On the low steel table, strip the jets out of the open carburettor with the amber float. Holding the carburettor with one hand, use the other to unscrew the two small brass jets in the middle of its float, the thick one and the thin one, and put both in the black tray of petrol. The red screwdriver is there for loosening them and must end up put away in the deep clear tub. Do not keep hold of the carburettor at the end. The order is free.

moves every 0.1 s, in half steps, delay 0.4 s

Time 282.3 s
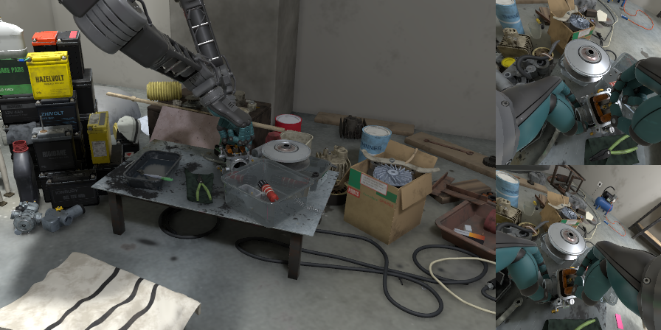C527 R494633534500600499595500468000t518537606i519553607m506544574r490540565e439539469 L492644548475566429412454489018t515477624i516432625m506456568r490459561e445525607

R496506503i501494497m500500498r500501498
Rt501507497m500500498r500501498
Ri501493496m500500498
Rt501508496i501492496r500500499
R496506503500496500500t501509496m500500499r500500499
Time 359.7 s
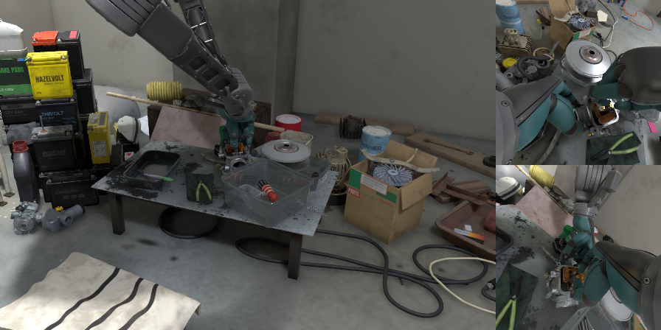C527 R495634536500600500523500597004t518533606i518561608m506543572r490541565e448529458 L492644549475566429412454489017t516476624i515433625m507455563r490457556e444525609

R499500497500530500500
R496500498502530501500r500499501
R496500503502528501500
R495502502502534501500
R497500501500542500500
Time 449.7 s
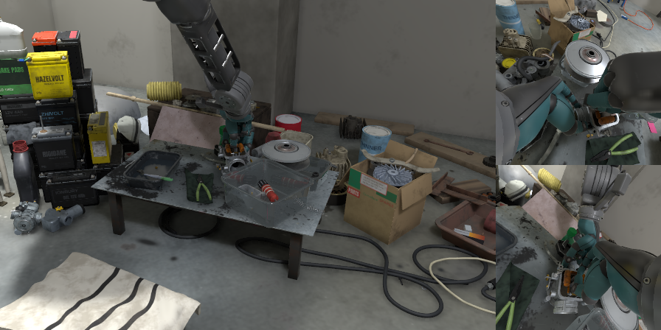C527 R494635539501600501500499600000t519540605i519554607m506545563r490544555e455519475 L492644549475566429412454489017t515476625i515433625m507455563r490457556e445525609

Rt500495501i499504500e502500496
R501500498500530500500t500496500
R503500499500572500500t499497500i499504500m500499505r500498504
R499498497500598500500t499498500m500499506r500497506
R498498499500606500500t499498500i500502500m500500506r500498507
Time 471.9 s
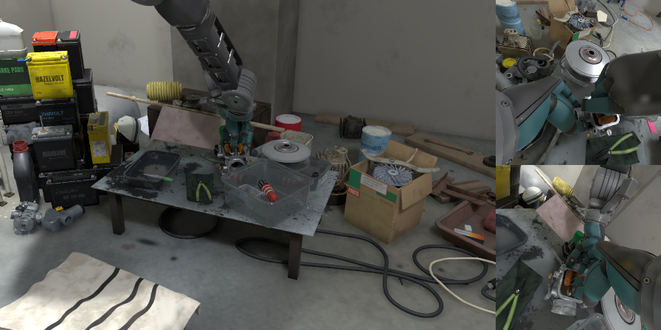C527 R493635539500600500520500598002t518535606i518559607m507544564r489543557e456517470 L492644549475566429412454489017t516476625i515432626m507455563r490457556e445525609

R496502496497610501500m500500503r500500502e436592477
R497502492498610499500m500500502r500500501
R499502497499610497500e453552555
R501500503499606497500
R500500504498572499500
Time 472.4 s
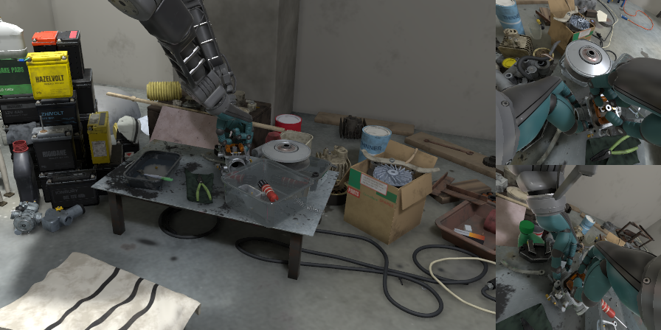C527 R492634538499600501593501537004t518533607i518561608m506543573r490540565e450528462 L492644548475566429412454489017t516476625i515432626m507455563r490457556e445525609

R497502501498530499500
R499502497498506499500
hold
hold
R501500503
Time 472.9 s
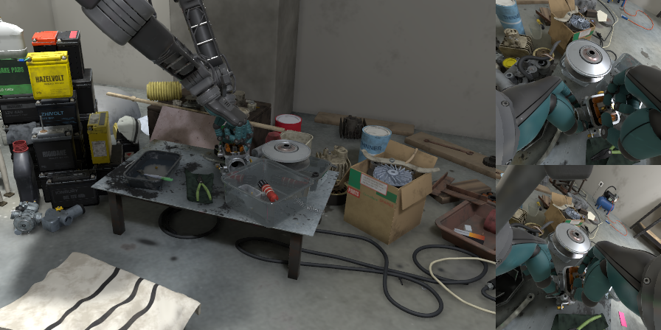C527 R492634538500600501594500465004t518533607i518561608m506543574r490540566e441536474 L492644549475566430412454489017t516476625i515432626m507455563r490457556e445525609

Rt499505500i500495500
Lt499490497
Ri500495500
Ri500495500
Ri501495500
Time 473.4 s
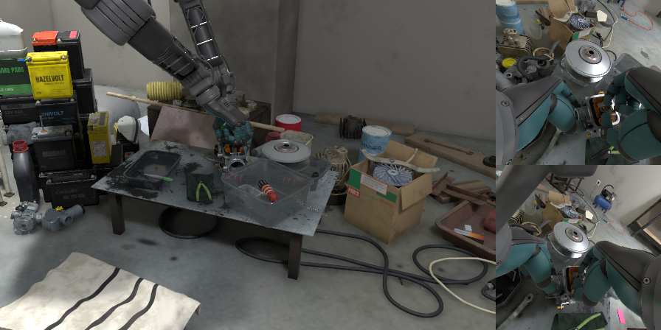C527 R492634538500600500594500465003t518534607i518560608m506543574r490540566e441537474 L492644549475566429412454489017t516476625i515432626m507455563r490457556e445525609

Rt500501500i500499500
Rt500504500
hold
Rt500500499i500498499
Rt501502497i501495497m500500499r500500499
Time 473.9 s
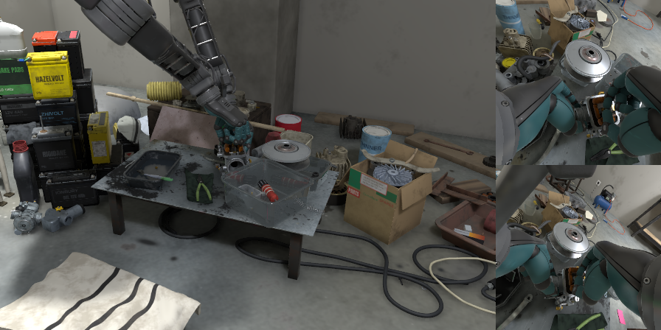C527 R492634538500600500594500465000t517538607i519553608m506543574r490540566e441536474 L492644548475566429412454489017t515476624i515432626m507455563r490457556e444525609

Rm500500498r500500498
Rt501504498i501495498m500500497
Rr500501498
Rt501505498i501494498m500500498r500501498 Lt502491498i502508498
Rt501506497i501494497m500500498
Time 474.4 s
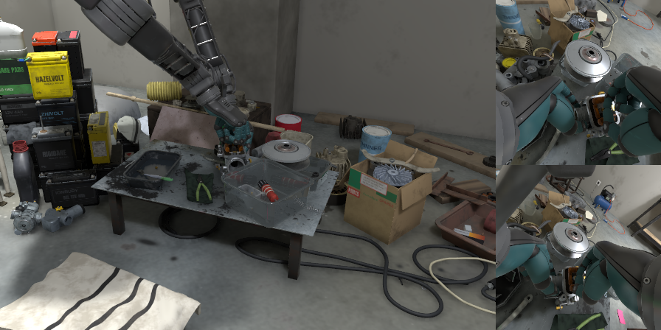C527 R492634538500600500594500465000t517540606i519553608m506543573r490540565e441537474 L492644548475566429412454489017t514476624i515432626m507455563r490457556e445525609

Rt501507496i501493496r500500498
hold
Rt501509495i501492495m500500499
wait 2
Rt502510494i502491494m500500498r500501499
hold
Rt502511493i502489493r500500498
hold
Rt502513492i502488492m500500499r500500499
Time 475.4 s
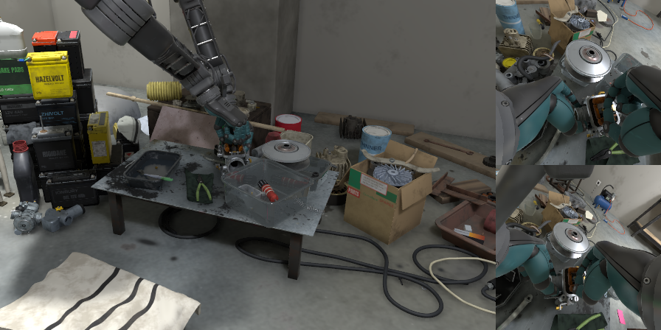C527 R492634538500600500594500465000t517539606i519553608m506544569r490541561e441536474 L492644549475566429412454489017t515476624i516433625m507455563r490457556e444525609

hold
hold
R495508502t502514491i503487491m500501499r500501499
R492514503500494500500
R492516503500456500500t502515490i503486490m500501498e512492470
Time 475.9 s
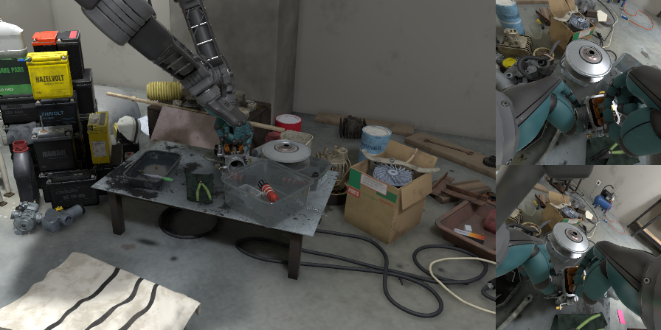C527 R492634538500600500594500465000t517539606i519553608m506544567r490542559e441536474 L492644549475566429412454489017t515476624i516432625m507455563r490457556e445525609

R495514502499414502500e529476441
R496514496499394502500t502516490i503484491r500500499e536466433 Lt503491498i500508498
R496516494499390502500e535462448
R495516497499388502500t502517489i503483490m500500499e536458469
R492516503499388502500e538450501
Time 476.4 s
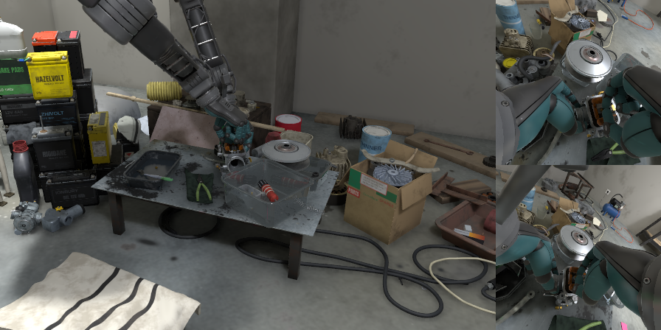C527 R492635539501600500600499495000t518540606i519553607m506545565r490543558e444534468 L492644549475566430412454489017t514475624i516432626m507455563r490457556e444525608

R489516504499390502500i504482488r500501499
R490514502499390502500
R492512503500390500500e508480582
R491510505500396500500e479524570
R489506499496432503500e477530542
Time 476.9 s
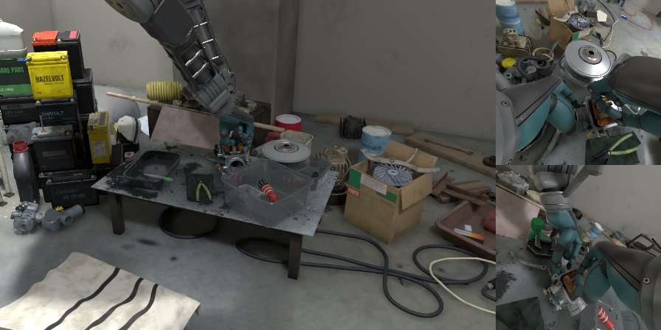C527 R494635538500600500558500581000t518540605i519553607m507545563r490543557e455520463 L492644548475566429412454489017t514476624i515433625m507455563r490457556e444525609

R492502498t501515491i503486491e489514517
R496500500t500506497i501494497e497502501
R498498499498498499500t500499500i500501500e501500494
Rt500496499i500503499e501500494
R498500499500504500500t500494501i499505499
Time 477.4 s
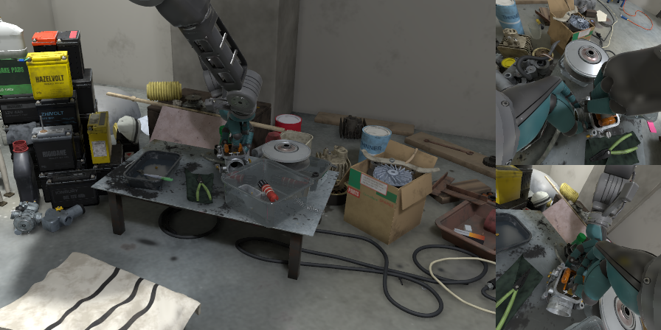C527 R494635539500600500492499600000t518539606i519553608m507545563r490544556e454519477 L492644548475566429412454489017t515477624i515433625m507455563r490457556e444525609

R500500500500538500500t500494500i499508500m500499504r500498504
R501500498500576500500t500497501i499505501m500498507r500497506
R502500496501598498500t500499500m500498508r500497507
R501500498501604498500m500500506r500499505
R499498502501608498500m500500502r500500504e484530465
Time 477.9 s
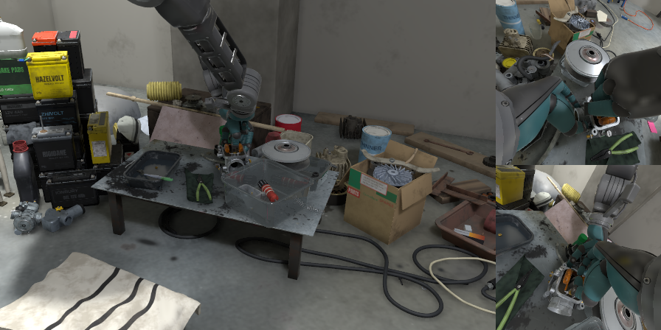C527 R493634539500600500502500600002t518534606i518558607m507545564r490543557e456518473 L492644549475566429412454489017t516476624i515433625m507455563r490457556e445525609

R496500503501608498500m500500502e455570460
R495502497498608499500m500501502e437590478
R496502494497610501500m500501502
R499502497500610500500
R502500501499608497500e460540576
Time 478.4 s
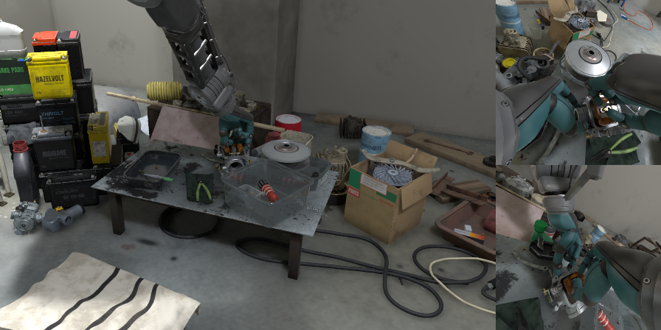C527 R493634539500600501583500556004t518533606i518561608m507543572r490540565e453522463 L492644549475566429412454489017t516476624i515433625m507455563r490457556e445525609

R500500500499578497500
R499500502498534499500
R501502498498508499500
hold
hold
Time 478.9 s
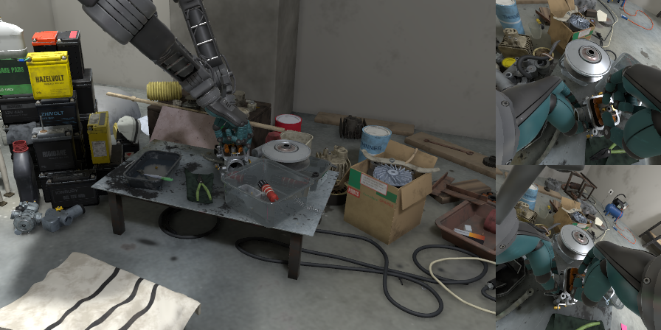C527 R492634538500600501595501468004t518533606i518561608m507544574r490541566e442536473 L492644549475566429412454489017t516476624i515433625m507455563r490457556e445525609

hold
Rt500502500i501497500
Rt500505500i501495500
Ri501495500
Ri500495500 Lt500490499
Ri500495500
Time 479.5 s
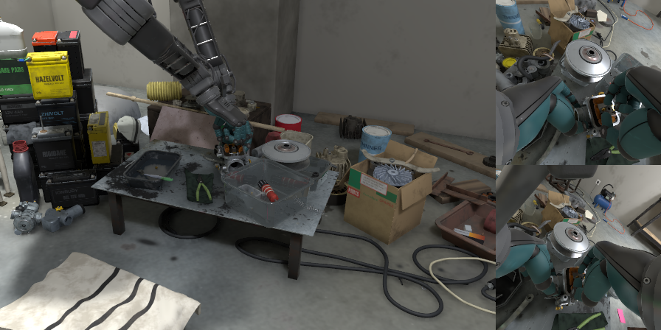C527 R492634538500600500594500465004t518533606i518561608m507544574r490541566e441536475 L492644549475566429412454489017t516476624i515433625m507455563r490457556e445525609

Ri500496500
Rt500502500i500500499
R497500501t500504500i500501499
R497500501
Rt500501498i501496498
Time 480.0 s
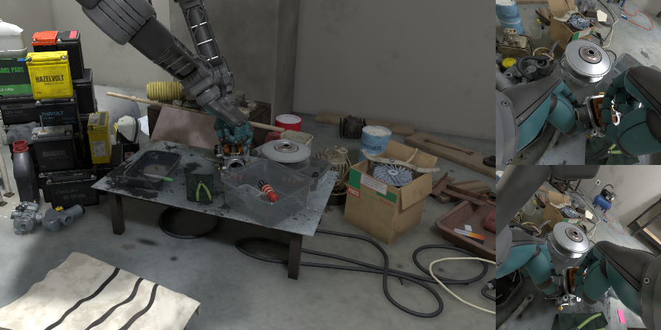C527 R492634538500600500594500465000t518538606i519554609m507544574r490541566e441536475 L492644548475566429412454489017t516476625i515433625m507455563r490457556e445525609

Rt501507494i502489494m500500497r500500498
Rt502514490i504483489r500500497
Rt502517488i503482488m500500497
Rm500500497r500500497
Rm500500497r500500497
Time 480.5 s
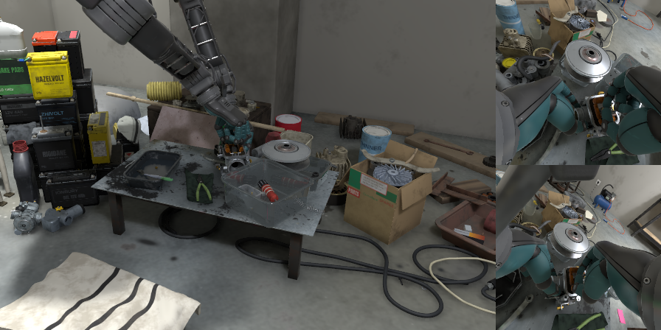C527 R492634538500600500594500465000t518540606i519555608m507544574r490541566e441536475 L492644548475566429412454489017t516476625i515433625m507455563r490457556e445525609

Rm500500497
Rm500500497r500500497
R497504501
R493510501m500500497r500501497
R489514499500486500500
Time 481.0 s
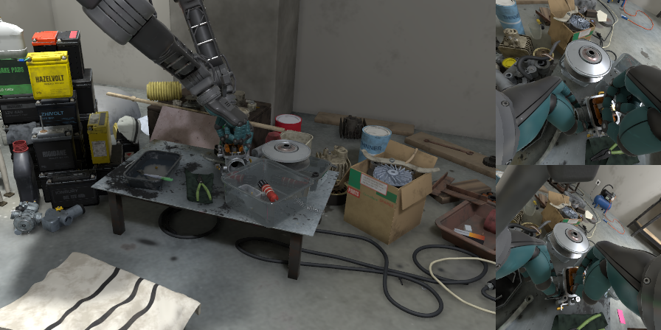C527 R492634538500600500594500465000t518540606i519554608m507544569r490541561e441536475 L492644548475566429412454489017t516476625i515433625m507455563r490457556e445525609

R490516502499446502500m500500497r500501498
R491516500499410502500e529474436
R493516496499392502500e536462437
R493516496499390502500m500501499r499501499e536458451
R492516498499388502500e534458472
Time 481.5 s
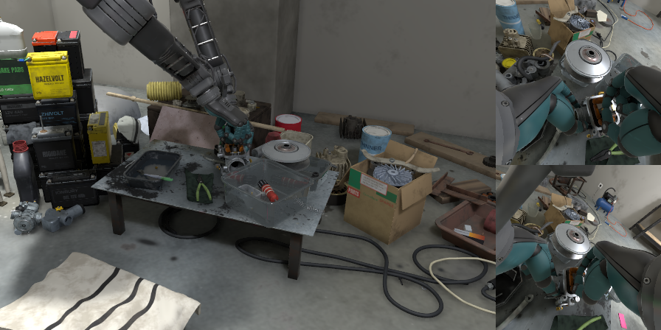C527 R492634538501600500598499481000t518540606i519554608m507544564r490542557e442536471 L492644549475566430412454489017t515476625i515433625m507455563r490457556e445525609

R489516504500388504500e537452503
R489516504501388503500e540444546
R491516505502390501500e529452581
R491514505500392500500e503488584
R489512504497404501500e478526567
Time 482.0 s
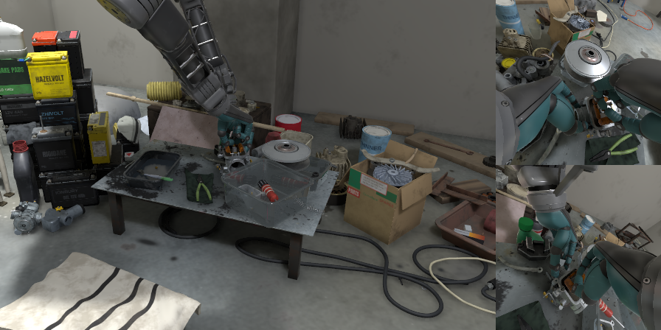C527 R493635538500600500570500571000t519539605i519554607m507545563r489543556e453523460 L492644548475566429412454489017t515476625i515433625m507455563r490457556e445525609

R491508500496440503500e477530538
R494504499t501513493i502488493e488516514
R496502500t500504498i501496498e496506503 Lt499490498
Rt500498500i500501500
Rt500496500i500503500
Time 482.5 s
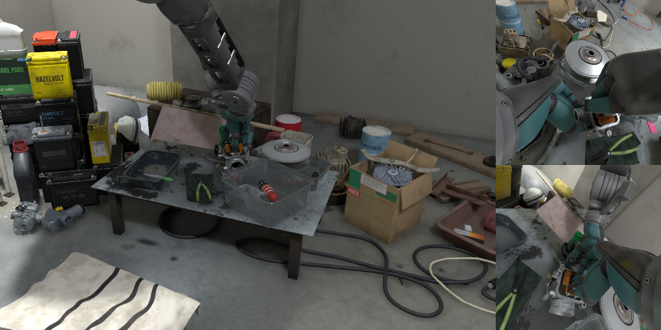C527 R494634539500600501494499600000t519539606i519553607m507545563r489543556e455519476 L492644548475566429412454489017t516476625i515433625m507455563r490457556e445525608

Rt500495500i499505500
Rt500498500
Rt499499500i499504500m500499504r500499503
Rt499499500i499503500m500498507r500499505
Rm500499508r500500506
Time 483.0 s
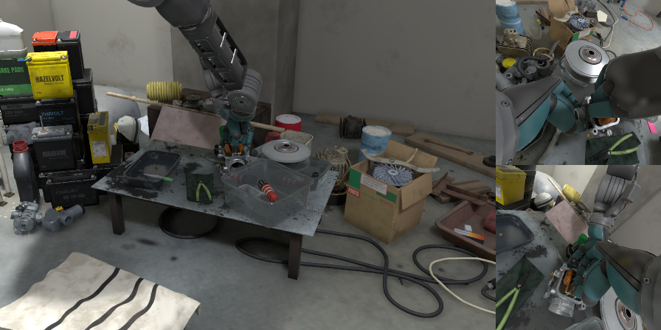C527 R493635539499600500492500600000t519536606i519556608m507545563r489543556e454520476 L492644548475566429412454489017t516476625i515433625m507455563r490457556e445525609

Rm500500506r501499506
R499500502500504500500t500499501m500500502r501499505
R500498500498520499500m499500502
R500496500500542500500m499500502r500499502e514486458
R500498500500570500500
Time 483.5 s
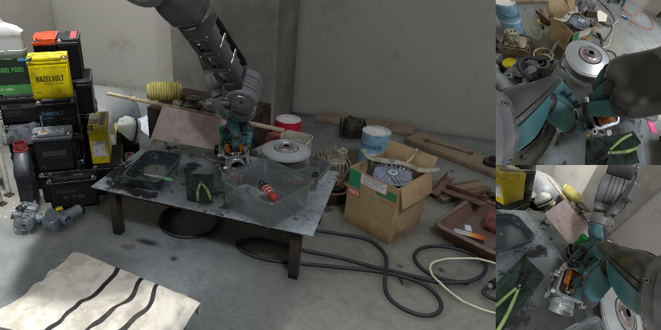C527 R493635539499600500492500600003t518534606i518560608m507543571r490542562e454519476 L492644548475566429412454489017t516476625i515433625m507455563r490457556e445525609

R500498500501590498500m500500502
R497500501501598498500
R499500502501600498500e482530464
R496502504501598498500e455572455
R495502497498598499500e441586471
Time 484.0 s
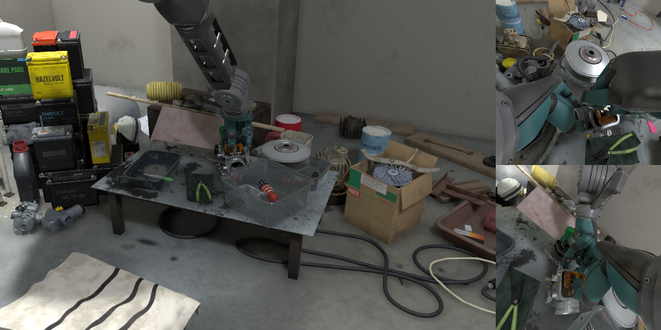C527 R493634538500600500539500592004t518533607i518561608m506543573r490540566e458515468 L492644548475566429412454489017t515476625i515433625m507455563r490457556e445525609

R496502494498600499500
R497502496500600500500
R499500502500600500500e462538564
R498500504498590499500
R498500504499554497500 Lt498490497
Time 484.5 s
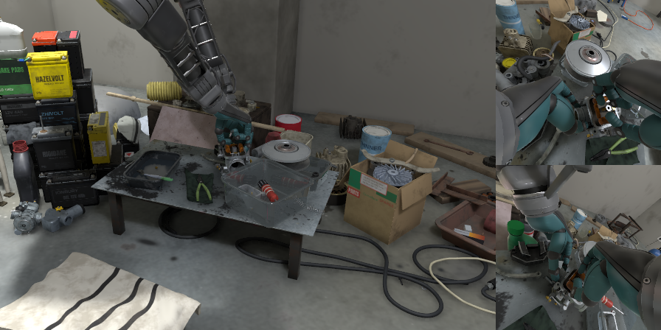C527 R492634538500600500597500525004t518533607i518561608m506543574r490540566e448530462 L492644548475566429412454489017t515476625i515433625m507455563r490457556e445525609

R498502499498520499500
hold
hold
hold
hold
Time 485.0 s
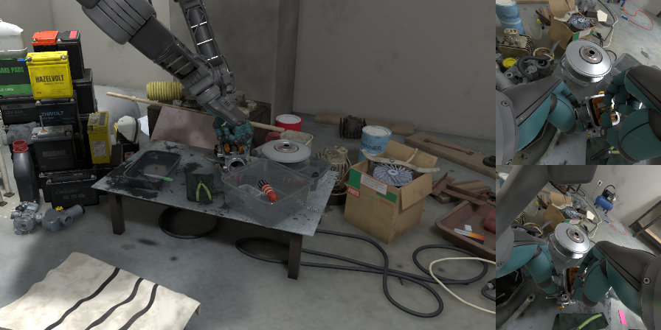C527 R492634538500600500594500465004t518533607i518561608m506543574r490540566e441536474 L492644549475566430412454489017t515476624i515433625m507455563r490457556e445525608

R499502506
hold
R499500502
hold
hold
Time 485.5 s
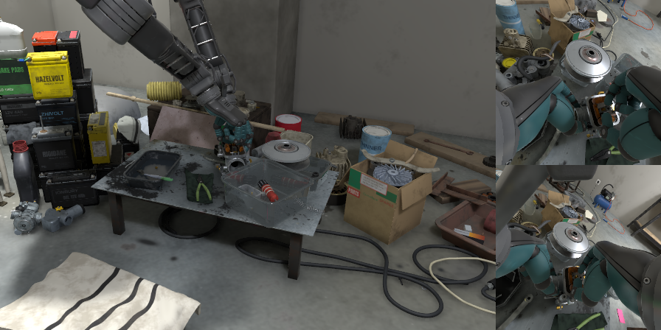C527 R492634538500600500594500465004t518533607i518561608m506543574r490540566e441536475 L492644549475566429412454489017t515475624i515432625m507455563r490457556e445525608

Rt500501500i500499500
Rt500505500i501495500
hold
Ri501495500
Ri500495500
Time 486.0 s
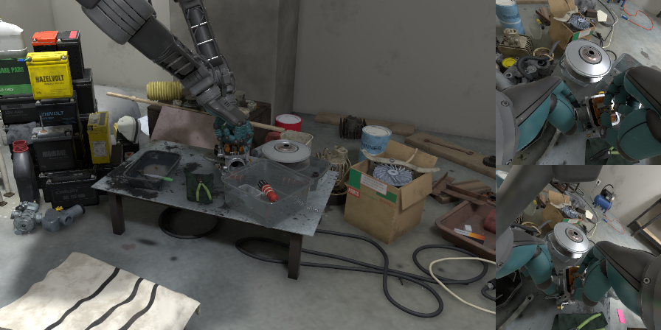C527 R492634538500600500594500465004t518533607i518561608m506543574r490540566e441536475 L492644548475566429412454489017t515475624i515432625m507455563r490457556e445525608

Ri500495500
Rt500501500i499500500
Rt500504500i500502500
Ri500502500 Lt501491498i502508498
Rt499500499i500499499
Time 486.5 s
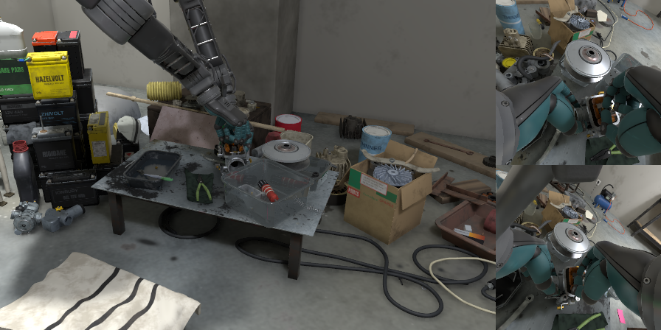C527 R492634538500600500594500465000t518538607i519553608m506543574r490540566e441536475 L492644548475566429412454489017t514476624i515432625m507455563r490457556e445525608

Rt500502498i501494498m500500499r500500499
Rm500500498r500500498
Rt501503498i501495498m500500497
Rt501505497r500501498
Ri501495497m500500498r500501498
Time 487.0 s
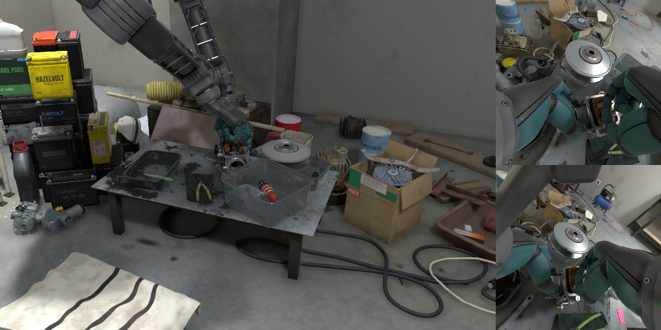C527 R492634538500600500594500465000t517540606i519554608m506543574r490540566e441536475 L492644548475566429412454489017t515475624i516432625m507455563r490457556e445525608

Rt501506497i501494497m500501498
Rt501507496i501493496r500500498
hold
Rt501508495i501492495m500500499
Rt501509495m500500498r500500499
Ri502491495m500500497r500501498
Ri502492495m500500497r500501497
Rm500500497
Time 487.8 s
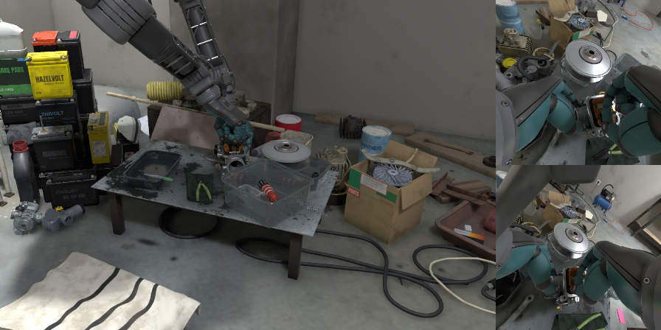C527 R492634538500600500594500465000t517540606i519553608m506544569r490541561e441536475 L492644549475566429412454489017t515475624i516432625m507455563r490457556e444525608

Rt501510494i501490494m500500497r500501497
Rt502512493i501489493
Rt502512492i501488492m500501498
Rt503513492 Lt501491498
Rt503514491i503487492
Rm500500501r500500501
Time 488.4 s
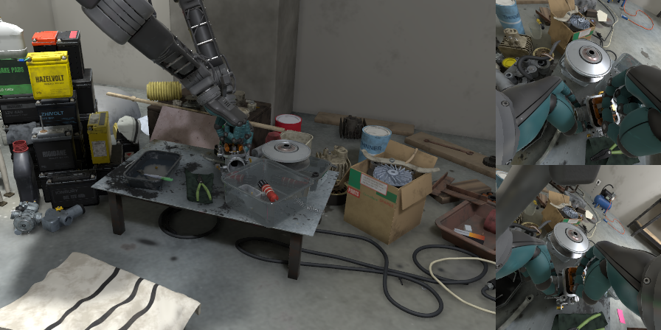C527 R492634538500600500594500465000t517540606i519554608m506544564r490543557e441536475 L492644548475566429412454489017t515475624i516432625m507455563r490457556e445525608

Rt503515490i503486491
hold
R496506503t504516489i504485490
R492512503 Lt502491498i500508498
R490516502500472500500t504517489i504484489r500500499
R491516500500428500500e525484445
R493516496499400502500e536470431
R494518495499390502500e536462440
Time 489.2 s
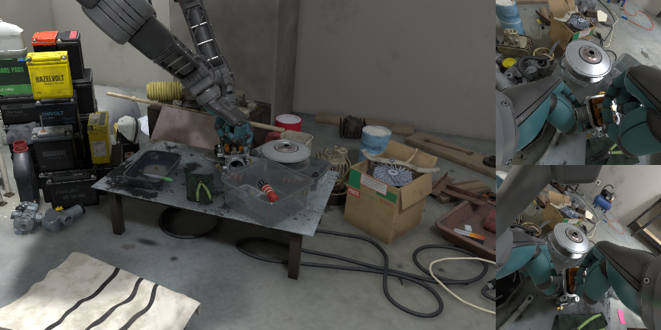C527 R492634538500600500594500465000t517540606i519554608m506545564r490543557e441536475 L492644548475566429412454489017t515475624i515432625m507455563r490457556e444525608

R493518496499388502500t503518489i504483489m500500499e535458461
R491518500498388504500e533458483
R487518503498390504500e537450520
R487518503500390500500
R490516502500390500500e518464585
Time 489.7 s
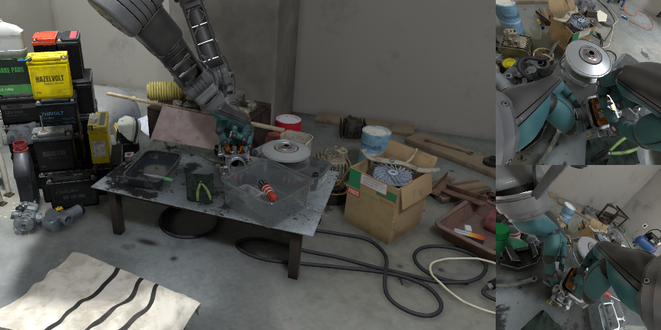C527 R493634538501600500589499546000t519540606i519554607m506545564r490543556e450527461 L492644548475566429412454489017t514476624i515432625m507455563r490457556e445525608

R491516505499392502500e489508581
R488512501496416503500e475532559
R489508499496458503500e482524527
R491506500t500509495i502491495e491512509
Rt500500499i500499500
